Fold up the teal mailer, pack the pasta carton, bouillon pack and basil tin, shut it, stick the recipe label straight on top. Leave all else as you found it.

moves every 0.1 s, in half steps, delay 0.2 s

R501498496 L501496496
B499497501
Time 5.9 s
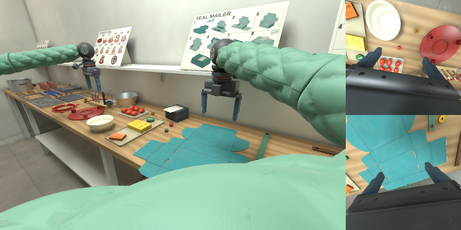C523 R536563384500600500578500437110e544522258 L373556483500600500422500563110e257518434

B497490503
B495480506
L503492492 B492470509
B489460512
B487453514
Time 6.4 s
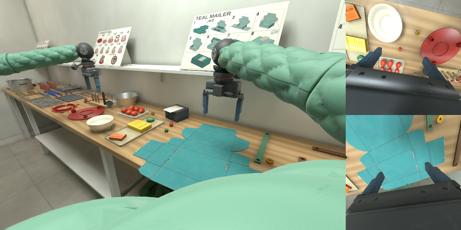C523 R539563381500600500579499438110e549522254 L374557477500600499421500562110e259517426

R498496498 B486445516
B485440517
B484437518
B483434519
B482433520
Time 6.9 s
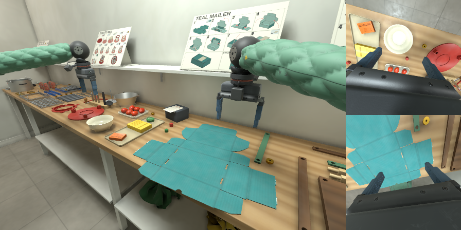C523 R550563367500600500582500443110e567522242 L380556454500600500418500557110e268518396

B483435518
B484438517
B485442517
B486448516
B488456513
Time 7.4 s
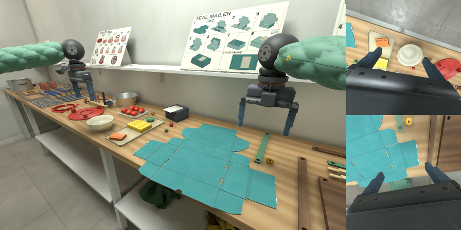C523 R564563353500600500586500449110e589522230 L388556427500600500414500551110e280518362

B491466509
B494475507
B496485505
hold
hold
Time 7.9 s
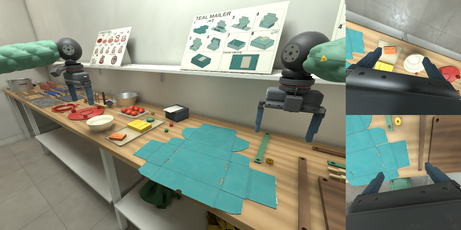C523 R571563346500600500588500452110e600522224 L393556414500600500412500548110e287518346

hold
hold
hold
hold
hold
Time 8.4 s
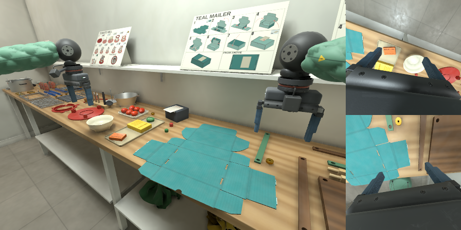C523 R570563346500600500588500452110e601522224 L392557415500600500412500548110e287518346

hold
hold
R501504496e496512514 L501504496e515508510
R501520496e496528514 L501518496e515524510
R503538496e496546514 L503534496e513544510
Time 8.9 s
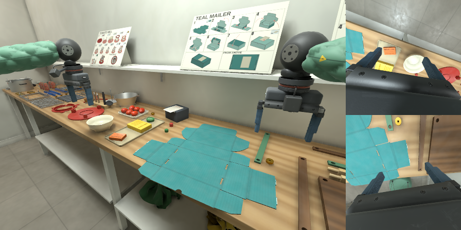C523 R570563346500600500588500452110e600523224 L392557415500600500412500548110e286518346

R502548498e496550514 L502546498e513548510
R500546498e496548512 L500546498e511542508
R500544498e496548512 L500542498e511544508
R501536496e496548514 L501536496e511546508
R501524496e494540513 L501524496e513542510
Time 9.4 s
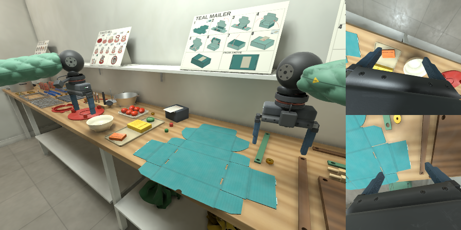C523 R570576346500600500588500452110e600534224 L392569415500600500412500548110e286529346

hold
Re496508516 Le515506510
hold
hold
hold
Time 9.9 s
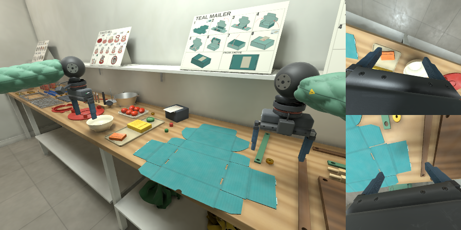C523 R570579346500600500588500452110e600539224 L392573414500600500412500548110e287534346

R497500510504500499500 L527494538523504493500
R491500521508500497500 L555484580550510487500
R488500525509500495500 L579464612571518484500e531504523
R488500525509500495500 L597438631586526480500e537502525
R486500524511500495500 L609410626594534481500e539500526
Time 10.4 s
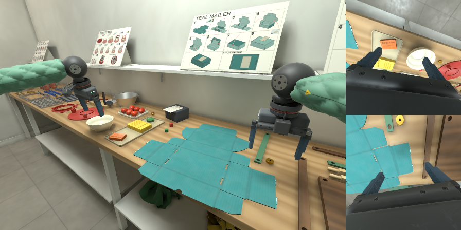C523 R569579350502600504588500452110e600539226 L402570429509595529415492553110e290534348

R488500525511502495500 L614390607595538483500e541504526
R488498525509502495500 L614370577595540487500
R488496525509500493500 L616360549596544491500
R488500525511500493500 L615360516593546497500
R488498527511500495500 L617362486593548501500e541520524
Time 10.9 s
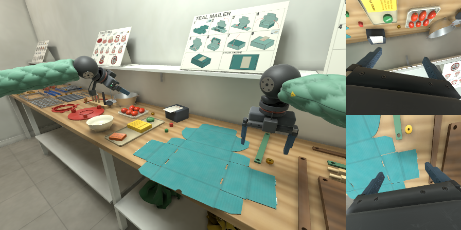C523 R566580357507599512587500451110e598539230 L431542455539543581432454557110e298535353

R488500525509500495500 L613370455592548505500
R488498525511500495500 L611384431591550511500
R488498525511500495500 L604408410589548516500
R488498525509500495500 L598428391590548519500
R486500524509500495500 L589458381588546522500
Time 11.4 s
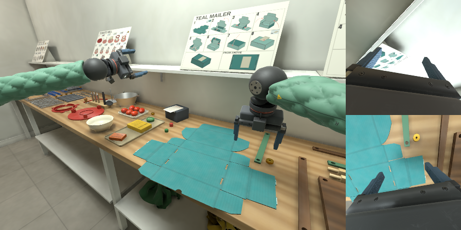C523 R563580365512597521587500451110e596540234 L461511443574484566458413526110e305541357

R488500525509500495500 L582484374587544528500
R495502523508500497500 L579508366584544534500
R501504522506502499500 L576530361582546538500
R503508523504502499500 L573552357581550542500
R503510523504500499500 L559570369576548545500
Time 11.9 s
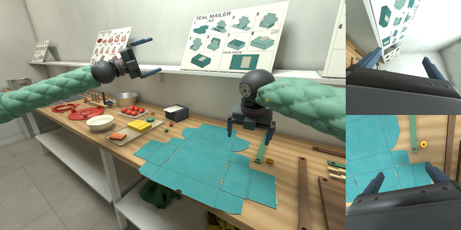C523 R560581372515595527587500451110e594541238 L483510410597478511483408465110e315556361

R503510525 L545592383576548551500
R505508523504500501500 L528604399575546555500
R503508523504500501500 L509612424573542559500
R503508523504500499500 L491616448570538562500
R503510525504500499500 L475614474569536568500
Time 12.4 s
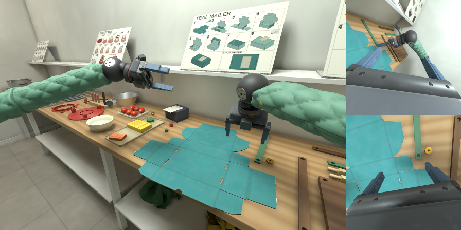C523 R561585379515594530587502451110e592542242 L493535382591530472493445417110e324547365

R505510523 L460606498567532572500
R505510523504500501500 L442588522564526574500
R503508525504500499500 L428570538564520578500e550412507
R503508523 L416540551561512581500
R503508523504500499500 L421518556554504576500
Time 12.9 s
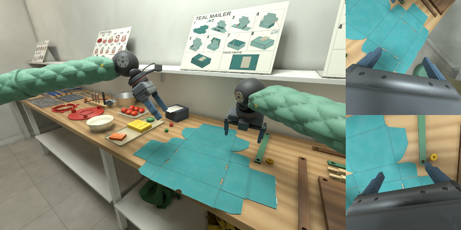C523 R562588386516593532587502451110e590544247 L481562384544589491486497401110e332527367

R505510523 L477526563536480545500
R505508525504500501500 L547546567517458506500
R502510527 L581562570508450487500e590526519
R503510525504500499500 L587566571507446481491e591534517
R503508523 L587560571506440475500
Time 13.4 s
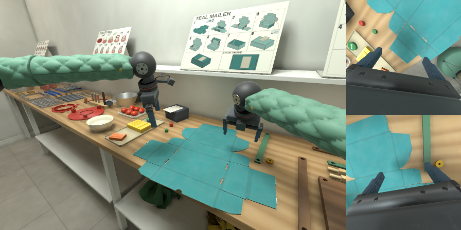C523 R563591393516592535587503451110e587546251 L480573401512597521506520402110e348519369

R503506521504500499500 L583558570502434472476
R501508522 L580554576497430467500
R503508523504500501500 L582554580495426463486
R503510525 L579556582493424463500
R504512527504500499500 L577556582493428465500
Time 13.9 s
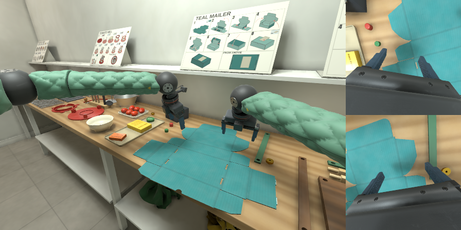C523 R564594400517591537587504451110e584547255 L502589422520593530564511424072e368530371

R518528541 L562558577497454475500e592554493
R531544551 L543556567
R524540542 L526542546
R511522520 L511522522
R501502504 L503506505
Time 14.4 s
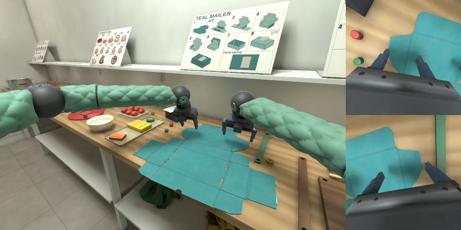C523 R570604411517591539587505451110e578551263 L516604441523591534587497450072e387540370

L500498498500498498500
hold
hold
R500500500
hold
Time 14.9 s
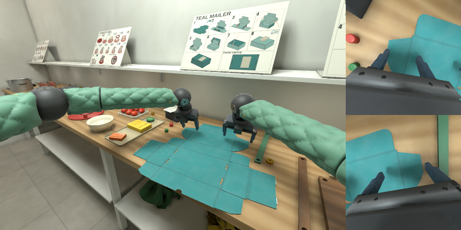C523 R570604412517590539587505451110e577552264 L517605442524591535587496451072e388541370

L499494496
L499492496
R498494498
R498494498
hold
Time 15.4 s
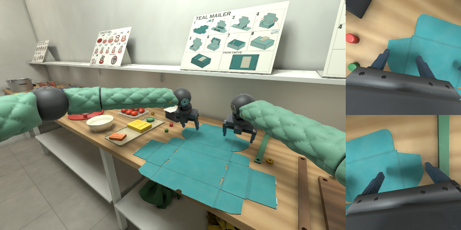C523 R570604412517590539587505451110e577552264 L517604442524591535587496451072e388541370

hold
R500504498 L490504503
R503512496498500500500 L482512510
R505518497 L482518510500500498500
R503518496 L489516505499500496500
R501516496 L496514499499500496500
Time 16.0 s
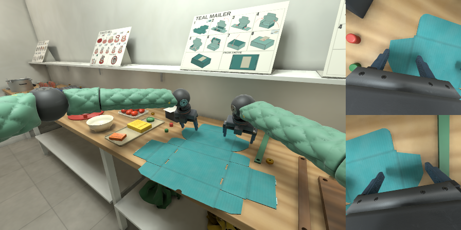C523 R571606412517591538587504451110e577553264 L515607443524591535587496451072e386542370

R496512497 L500512498
R492506503 L505506493
R487500504 L509502491
R487500504 L509502493
R492498503 L505498495
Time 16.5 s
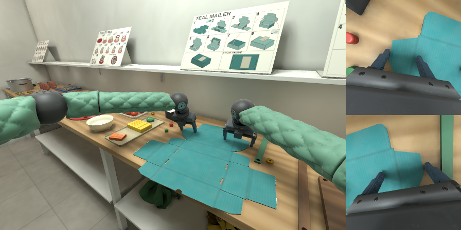C523 R571610412518591538587504451110e576554264 L515610443526590534587494451072e386544370

R491486505 L505488495
R489474505 L507476495
R488464502503500505500 L509466491
R486462502505500507500 L510466487
R483466504505498507500 L512468488499502496500
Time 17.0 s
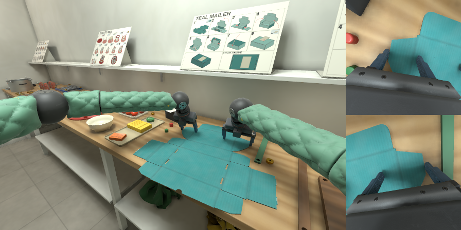C523 R570608412518591538587503450110e576552265 L515608443525590535587494451074e386543370

R485474506 L512472490
R492488501 L505488495
R503504496 L496504501497500495500
R509522493 L489518505495500491500
R509528493502500502500 L487522504494500487500
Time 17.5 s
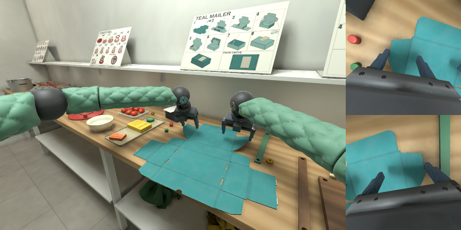C523 R569602413516591539587506451110e577551264 L516603442526590534587493451073e386542370

R505524495 L490522503
R499518496 L496518499
R492508501 L507506493
R490500503 L509500491
R492496503 L509498493
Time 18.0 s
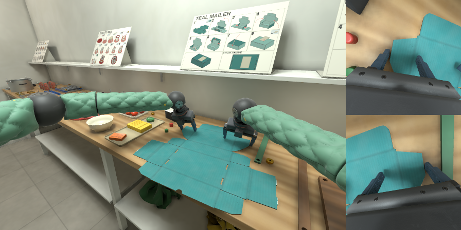C523 R570609412515590540587508451110e577554263 L515609443532590531586486451072e383546371

R492494501 L507494493498500498500
R490482503503500506500 L509482493497502495500
R487468504505500511500 L510468489495502491500
R482458501508498513500 L512460484491502491500
R474454498508498513500 L513460478485502492500
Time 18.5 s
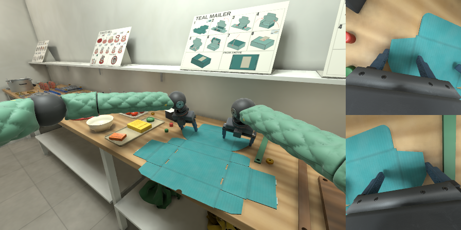C523 R570607412513590541586510450110e577554263 L516607443532590530586485452074e383545371

R467458491510500516500 L513462467479504493500
R462460487510500518500 L510466459475506494500
R457468478509500519500 L505474450470508498500
R455472475510498518500 L503480448465510501496
R463482479506498513500 L505498452463512505500
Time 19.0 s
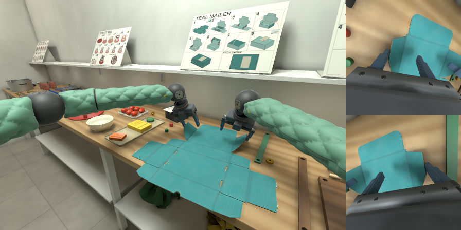C523 R563597411502588547584524452110e582554258 L518598436538591514584473453072e383545371

R474490484503500506500 L503514462464514509474
R478494495 L493524479464514513500
R481494503 L483522494465514517474
R481494507 L478518501468514516500
R483494508 L480512501474510513474
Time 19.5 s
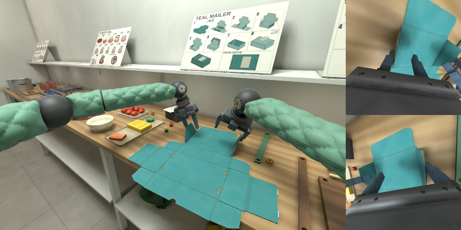C523 R555594407496586551582532453110e583555255 L517600428529594480582465454037e396548368

R483494506 L479504503485506508500
R485494506 L484500500
hold
R494496501 L492500499
L496500497
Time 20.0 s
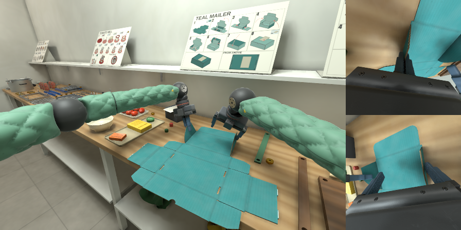C523 R552594409496586550582532453110e582555257 L513603429521591465581464454002e402549367

hold
hold
R516502488502500500500 L498498498496502497500
R535508479 L498498498495502493500
R548516472 L499498496495502493500
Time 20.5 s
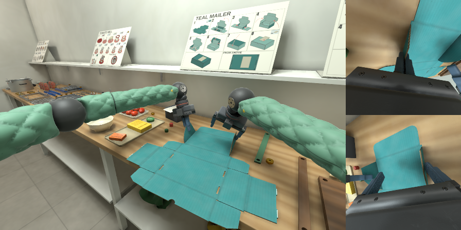C523 R553594408496586551582532453110e583555256 L513603429522591464580462454002e403550367

R542514472
R530482472505500505500
R508444471509504507500
R478442442502520514500
R446464412491534523500
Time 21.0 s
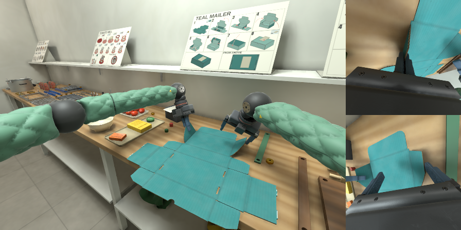C523 R562592401494584554581536453110e589556247 L513603429525589462579459454002e401551367

R432480396486540528500
R428486395486544528500
R425496399492552529500
R425504405498558530500
R423508404502562529500
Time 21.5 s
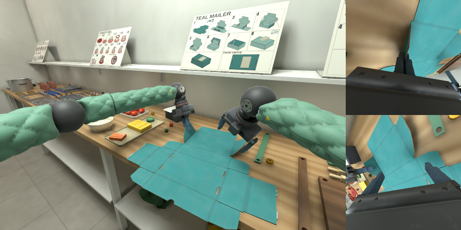C523 R545586376493586550546547425110e596556232 L513603429525589462579459454002e402551367

R421508404502564529500
R421508404502564529500
R421510404504564529500
R422512406507558525500
R422518408507550521500
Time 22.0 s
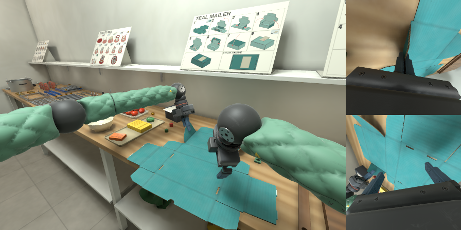C523 R526589350502584555485554417110e599563221 L513603429525589462579459454002e402551367

R421530412514530514500
R430538424522512503500e498548471
R453542449521502495500
R479538479518500490500
R494536499518500490500
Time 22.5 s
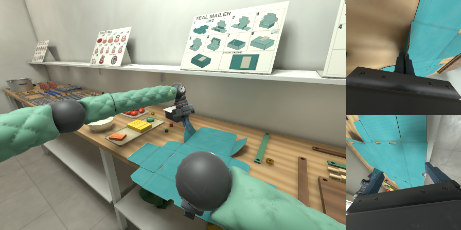C523 R508597330508575566461563433110e599574215 L513603429524589462579459454002e403551366

R501528508520498489500
R513522524520498487500
R521520535518500488486
R519518535511500493500
R513518526505500497460
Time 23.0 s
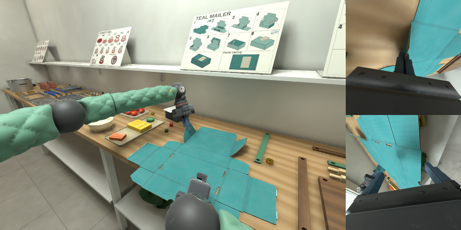C523 R510605334515562577468577445110e597582211 L513603429524589462579459454002e403551366

R505506511502500500471
R498496502502500500464
R495490495
R493488493500502500465
R491488491
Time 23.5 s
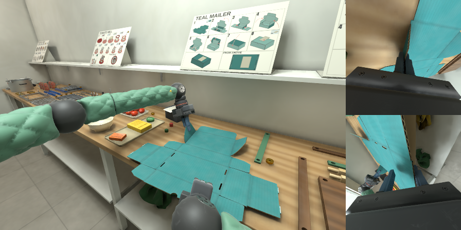C523 R512607337516560579469579446040e597584211 L513603429524589462579459455002e403551366

R493492493500500500478
R493494493
hold
hold
R495498491
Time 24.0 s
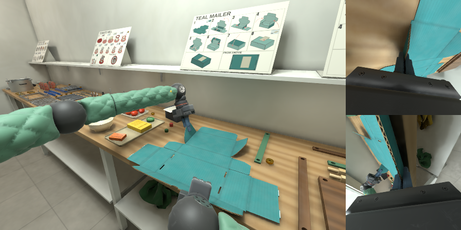C523 R511606336517559579469580448003e597584211 L513603428524589460579458455002e403551366

R497502494
R497504495
R497504495
hold
hold
hold
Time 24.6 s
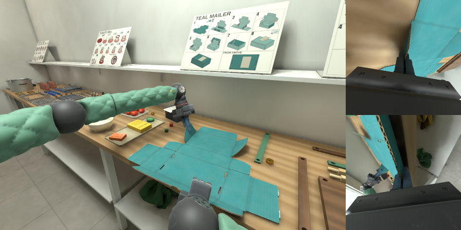C523 R511607336517558579469580448003e597584211 L513603429525589461579458455002e403551366

L494480499514500498500
R497498494 L492464497525500491500
R495496493 L485446490534500476500
L478438483538502463500
L471430476541506451500
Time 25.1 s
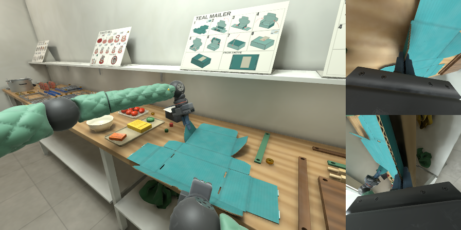C523 R511607336515559580469579448003e597584210 L512598427531591474576460449002e389549370

L466430467542512445500e358524504
Re501494508 L462430456545520440500
L455434445547528436500
L453446435549536436500
L449458430549540440500
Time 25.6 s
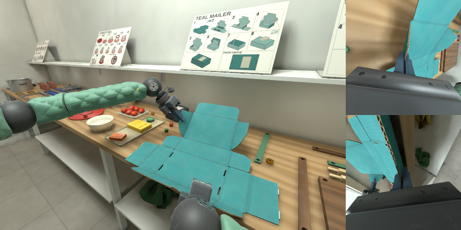C523 R511606335514560579469578446003e598582210 L504580418573568502545454423002e346556369

L453470433548542448500
L456480437549542454500
L460488438550542461500
L459496436551542465500
L459502434555542467500
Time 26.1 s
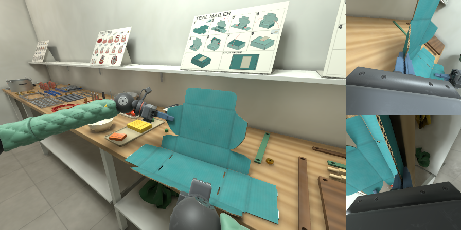C523 R511606336514560579469579446003e597583210 L491574401596528492497485401002e324580359

L459512432561544470500
L461520434564544475500
L464526436563540481500
L470534443561534484500
L473540450559530486500
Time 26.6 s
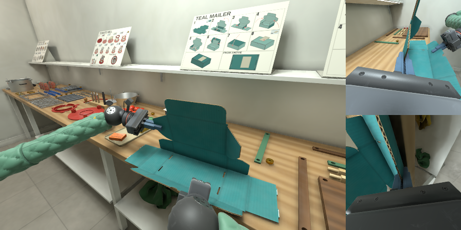C523 R511606336516560579470579446003e597583211 L481577385594514468465542416002e321602348

L476542456552522489500
L481540465544514490500
L484536473538510491500
L488528482527506494500
L493520489516504498500
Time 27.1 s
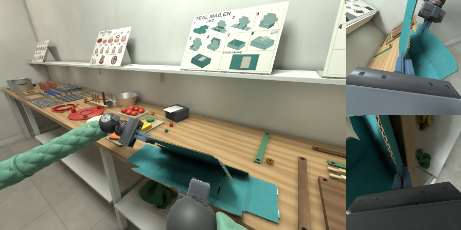C523 R511607336517560578470579447003e597583212 L475586374590519460461577450002e317610342

L497514494508504501500
L500506498501502504500
L503496505491500509500
L508486513480498511500
L514474526466496515500e526474528
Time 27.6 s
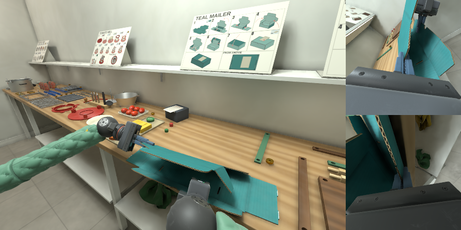C523 R511607336517560578470579446003e597583212 L474587373590520460462580454002e317611341

L521462539453490518500e531466535
L527456550442484522500
L532458559436474523500
L536464562434464523500
L534472559436456525500
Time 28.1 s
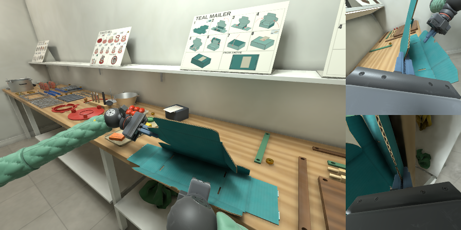C523 R511607336517559579469579447003e597583211 L481578384591516462459545421002e323602349

L529482551446454525500
L526488544454454526500
L523492536460454525500
L521494525468456524500
L518496517477460523500
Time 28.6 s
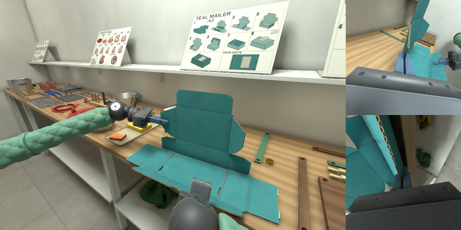C523 R511606336516559579469579447003e597583210 L489573397597523490492493401002e321584356

L514496514481464524500
L515496510483464524500
L513496506489462523500e532466519
L514496502493460523500
L514496500493458523500
